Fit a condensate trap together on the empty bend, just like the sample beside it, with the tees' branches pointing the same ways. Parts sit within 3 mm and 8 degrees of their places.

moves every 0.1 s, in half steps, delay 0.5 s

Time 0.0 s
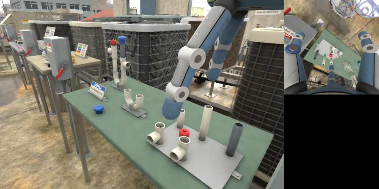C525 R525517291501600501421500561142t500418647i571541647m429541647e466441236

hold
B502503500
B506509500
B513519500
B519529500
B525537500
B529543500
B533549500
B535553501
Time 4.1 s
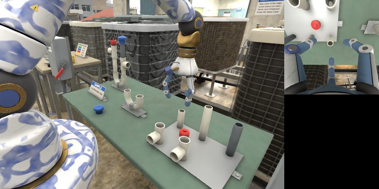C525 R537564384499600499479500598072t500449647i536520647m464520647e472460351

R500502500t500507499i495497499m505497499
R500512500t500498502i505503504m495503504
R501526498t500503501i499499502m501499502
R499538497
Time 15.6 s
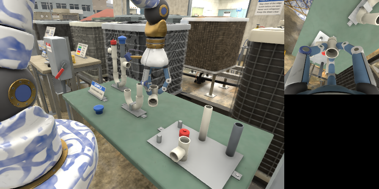C525 R509554381500600500561500579027t500479646i519511646m481511646e450449344

R485476542500462500500
R484478544500464500500
R485480546502466501500
R486480544502468501500
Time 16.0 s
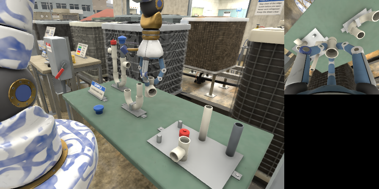C525 R505549391500600499536501593028t500479646i519511646m480511646e450449345

R486480544500470500500
R483484545500472500500
R484496544500474500500e496512525
R488504536502476501500e497512523
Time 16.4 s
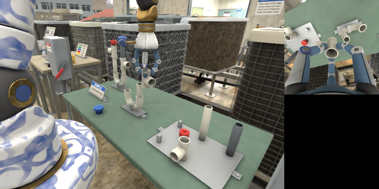C525 R502544400500600500509500600028t500479646i519511646m480511647e449450347

R493506521502486501500
hold
hold
Rt500518491m524487486
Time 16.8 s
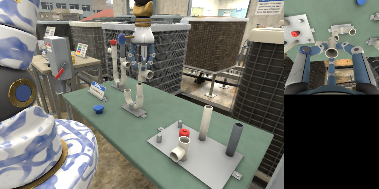C525 R499540410500600499487501599028t500479646i519511646m480511647e450452350

R498500499
R496502495498504499500
R493504492497508496500
R494508490497508496500
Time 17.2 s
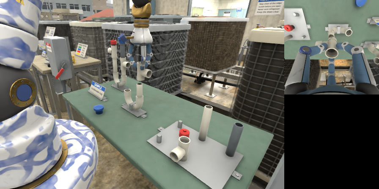C525 R498541414500600500478500598028t500479646i519511646m480511647e449453354

R493510492496508498500
R496512495
R498514499
R500518500
R500520500
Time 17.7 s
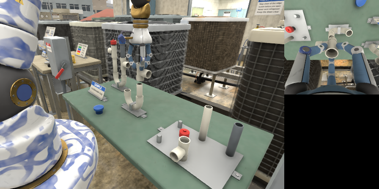C525 R497542413501600499481501598028t500479646i519511646m480511646e449453353

R500522500
R500524500
R500532500t500520490i473488484m527485483
R500538500t500522488i471486482m530483480
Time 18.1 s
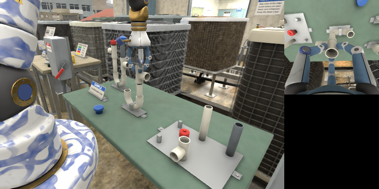C525 R496544412502600497484503599028t500479646i519511646m480511646e448453354

R500534500t500525486i468485479m532481477
R499528502
Ri469482479m531481478
hold
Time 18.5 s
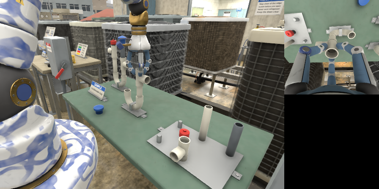C525 R496548412502600498484503599027t500479646i519511646m480511646e448454355

R499516502
R500510500
R500508500
hold
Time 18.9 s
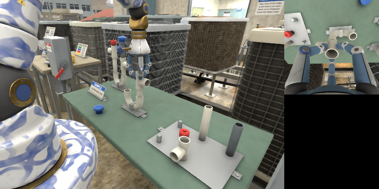C525 R496551412502600498485503599027t500480645i519511645m480512646e449455356

hold
Rt500513494i483491491m517490491
R500506500t500499500i499500500m501500500
Ri501500500m499500500
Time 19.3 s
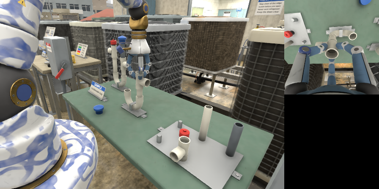C525 R496551412502600497485503599027t500480645i519510645m481511646e449455356

R500504500t500499500i501500500m499501500
R500500500t500499500i501501500m499501500
R500496500t500498500i502501500m499501500
R500486500t500490500i508505500m493504500
R500472500t500487500i510507500m490506500
R500458500t500489500m491505500
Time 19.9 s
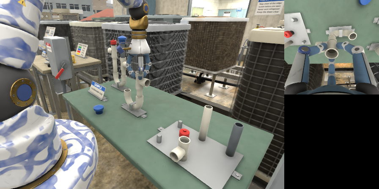C525 R496551412502600498485503599030t500478646i521511646m479512646e449455356

R504450497t500494500
R518456487500498500500t500498501m498501500
R539470473
R560488455502496501500
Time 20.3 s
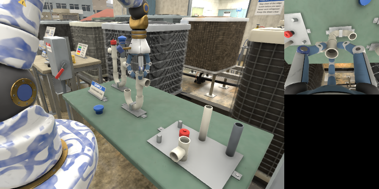C525 R496550412502600497484503599036t500475646i523512646m477514646e449454355

R575500442502496501500
R582506439500494500500
R582512439500494500500e532508499
R582514437500494500500e533510501
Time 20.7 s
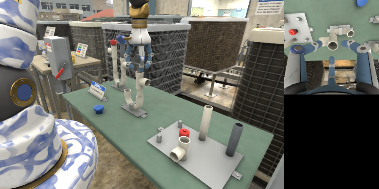C525 R497541411502600498484503599057t500464646i532518646m468519646e449452352

R582514439500496500500
R582516439502496501500
R582516439502494501500
R582518437500494500500
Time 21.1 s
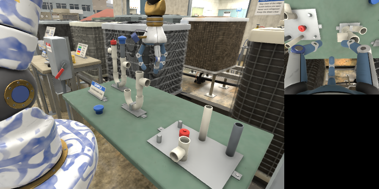C525 R512540400501600499481502598057t500463647i532518646m468519646e454452349

R581520441500496500500
R577528443501496498500
R574534444501494498500
R556540457
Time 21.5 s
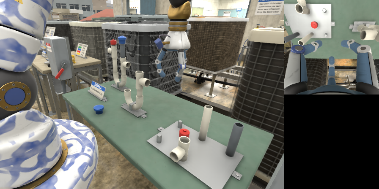C525 R530543386500600499477501597057t500463647i532518646m468519646e463454348

R534540473500498500500
R515526488
R504510497501498498500
R500500500
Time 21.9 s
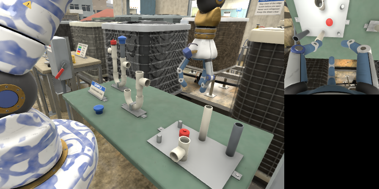C525 R547548373500600499473500596057t500463647i532518646m468519646e475459347

hold
hold
hold
R500512500t500505500i496498500m504498500
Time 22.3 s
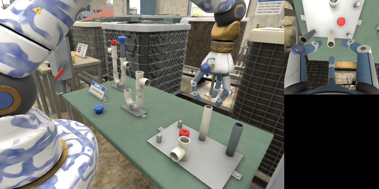C525 R556555366499600500471500596057t500463647i532518646m468519646e482464347

R500526500
R501538498t500505500m504498500
R501544498t500505500i497498500m504498500e509516514
R498540499t500505500i497498500m504498500
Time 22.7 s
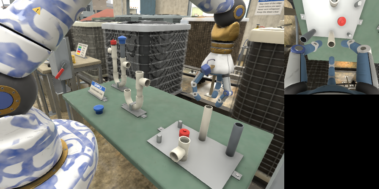C525 R556555366500600500470500595057t500463647i532518646m468519646e482464347

R499530502t500505500i497498500m504497500
R500520500t500505500i497498500m504497500
R500512500t500505500i497498500m504497500
Rt500505500i497498500m504498500
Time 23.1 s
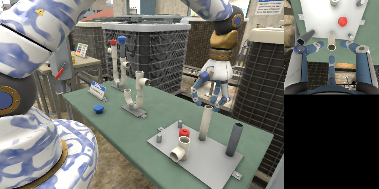C525 R556561366500600500470500595048t500469647i528517646m472517646e484465348

Rt500505500i497498500m504498500
Rt500505500i497498500m504498500
Rt500505500i497498500m504498500
Rt500505500i497498500m504498500
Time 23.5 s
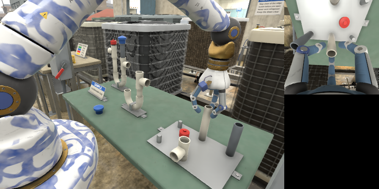C525 R556568366500600500470500595038t500475647i525514646m476514646e485468350

R501498498t500505500i497498500m504498500
R501486498t500505500i497498500m504497500
R500470500t500503498i496498498m504497498
R499452502t500509495i488494495m511493494
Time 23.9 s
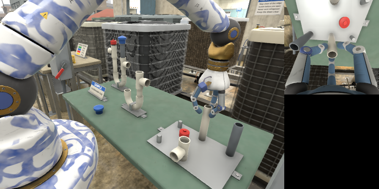C525 R556568366500600500470500595028t500481647i522512646m481511646e485468350

R496442503t500514492i481489490m518489489
R485442517t500516492i480489489m520489488
R467448537t500515492
R451460560m519491489
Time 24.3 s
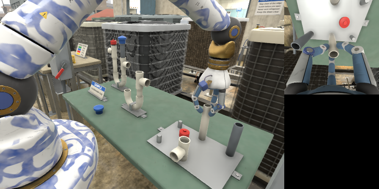C525 R556566366500600500470500595023t500485648i520511647m483510647e485468349

R440472572t500514493
R433480576
R432482578e457490523
R432482578
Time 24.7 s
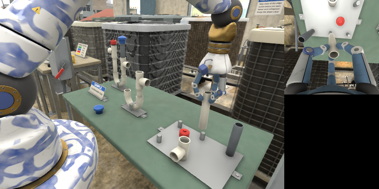C525 R554554369501600500470500595019t500486646i519511646m484508646e481463348

R432482579
R432482578
R431482577
R429482576
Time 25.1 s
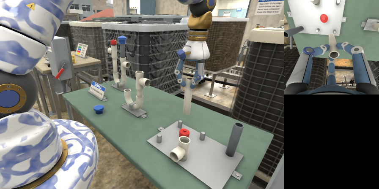C525 R541548384501600500470500595019t500486646i519511646m484509646e472459350

R429484571
R425484569
R423482566t500513493i481488489m520492489
R418482561500500500500e463504519
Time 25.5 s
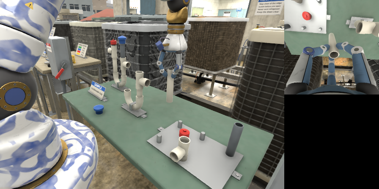C525 R526545401500600500470500595019t500486646i519511646m484509646e464458355

R414484552e460502515
R408486542e459494506
R409490532
R426508520
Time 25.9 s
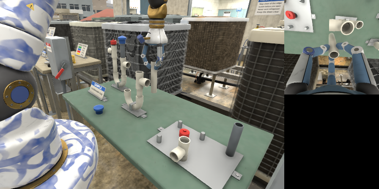C525 R510541417500600500470500595019t500486646i519511646m484509646e457458358

R450522514i479490489
R476518508
hold
hold
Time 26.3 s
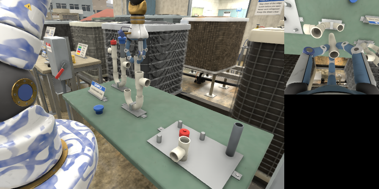C525 R491538427501600500470500596019t500486646i519510646m485510646e449458361

hold
hold
hold
R499502493503500504500
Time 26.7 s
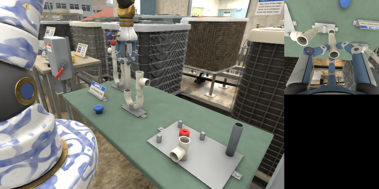C525 R482541430500600500470500595019t500486646i519510646m485510646e444458361

R498506487504500505500
R498508487505500503500
R498510490505500503500
R498512495
R501514498
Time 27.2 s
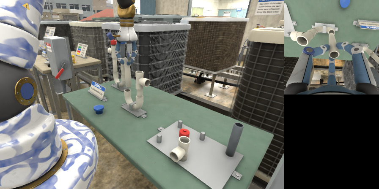C525 R482541430500600500470500595019t500487646i519510646m485510646e444458361

R500518500
R500520500i479491489
R500522500
R500524500
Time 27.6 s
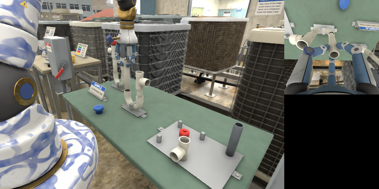C525 R482543428497600504471495595019t500487646i519510646m485510646e445456358

R500524500
R501520498
R501510498
Rt501512494
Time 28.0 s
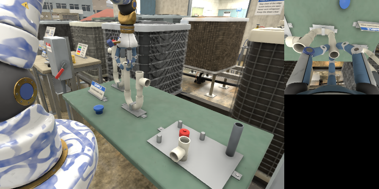C525 R482547428497600504470495595019t500487646i519511646m485510646e445456359

hold
hold
Rt500506497i489495495m510495495
R499506502t500500499i499500500m501500500
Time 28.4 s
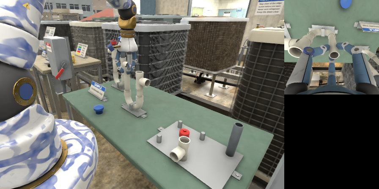C525 R482551428497600504470495595019t500487645i519511646m485510646e446457360

Rt500499500i501500500m499500500
R500504500t500499500i501501500m499501500
R500498500t500498500i501501500m499501500
R500492500t500497500i502501500m498501500
R502484501t500488501i508504500m492505500
R502472501t500482501i512507500m488507500
R500452500t500479501i515509500m484509500
R502438496t500485500
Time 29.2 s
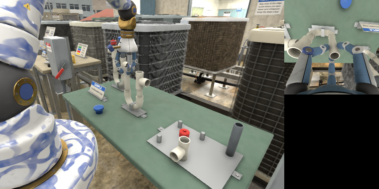C525 R482551428497600504470495595023t500485645i521512646m483510646e446457360

R511440483499508502500i505503500
R520454465499518502500
R530476450499524502500i498499500
R536496440497526501500
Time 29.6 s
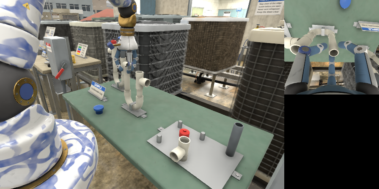C525 R482548428497600504470495595039t500475646i527516646m477514646e446457359

R540508437497526501500
R539512439498528499500
R537516438498532499500
R537520438497532501500e499492484
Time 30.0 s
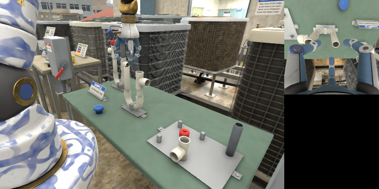C525 R484536424497600504477495597066t500460646i537522646m466520646e446453354

R539520439497534501500
R539520439496534500500
R537520438496536500500
R537520438498536499500
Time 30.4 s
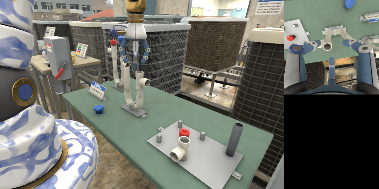C525 R492537411497600504496496600065t500460646i535521646m465521646e447450347

R536520440498538499500
R536520440498538499500
R539520439497538501500
R539520439497536501500
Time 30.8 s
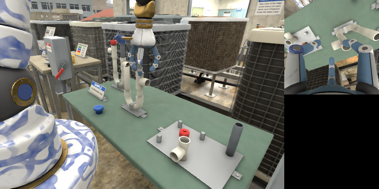C525 R500541398497600503521497598065t500460646i535521646m465521646e447448344

R539520439496536498500
R538520441496536498500
R536520440498536499500
R537520438498536499500
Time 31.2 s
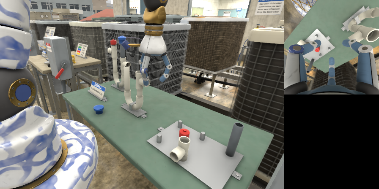C525 R508546384498600503548498588065t500460646i535521646m465521646e449447341

R537524438498534499500
R536526440498534499500
R537530442498532499500e527516518
R533536445498530499500
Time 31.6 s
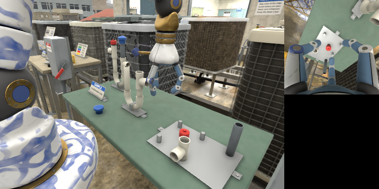C525 R516550371499600502570500572065t500460646i535521646m465521646e453448341

R530544450498528499500
R528550456498526499500
R518554469498524499500
R511550483499520497500
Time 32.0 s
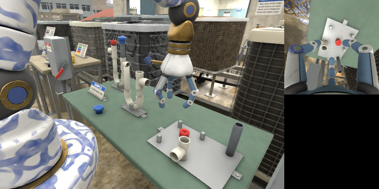C525 R524555358499600501586500551065t500460646i535521646m465521646e458449342

R505530491499512497500
R502510496
hold
hold
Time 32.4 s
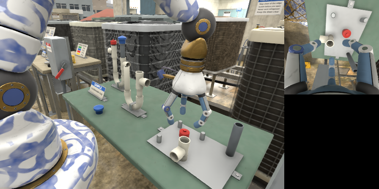C525 R531565347499600500595501532065t500460646i535521646m465521646e466454346

R500510500t500504500i496497500m504497500
R498524499
R498534499t500504500
R500538500t500504500i496498500m504498500
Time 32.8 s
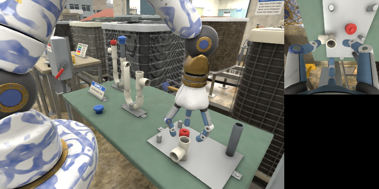C525 R532572344500600500597500522065t500460646i535521646m465521646e470457349

R500536500t500504500i496498500m504498500
R500530500t500504500i496498500
R499518497t500504500i496498500m503498500
R498508499t500504500i496498500m503498500
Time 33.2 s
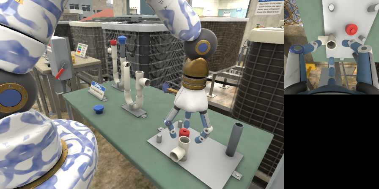C525 R532574344500600500597500523059t500463646i533519646m467519646e471458349

R500502500t500504500i496498500m503498500
Rt500504500i496498500m503498500
Rt500504500i496498500m503498500
Rt500504500i496498500m503498500
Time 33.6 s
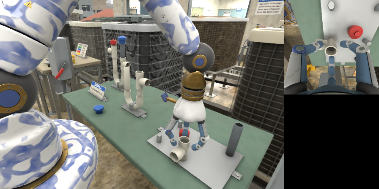C525 R532582344500600499597500523050t500467646i529517646m472517646e475462351

Rt500504500i497498500m503498500
R500498500t500504500i497498500m503498500
R500486500t500504500i497498500m503498500
R500472500500502500500t500499500i496497500m504498500
